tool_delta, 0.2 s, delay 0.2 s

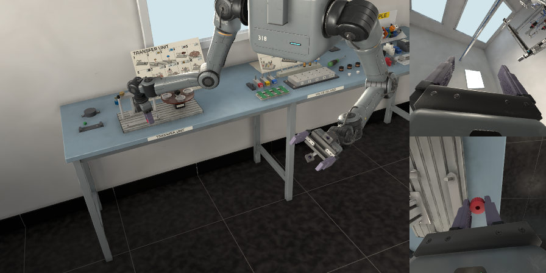R -368 989 1710, 11 98 14, 47 7 -88, 30. L 235 672 907, -66 -28 -70, 58 40 -71, 94. Base. Camera 1871, -5 55 84, 100 9 0

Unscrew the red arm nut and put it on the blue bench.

R498502500497496513470 L500500500 B500500500
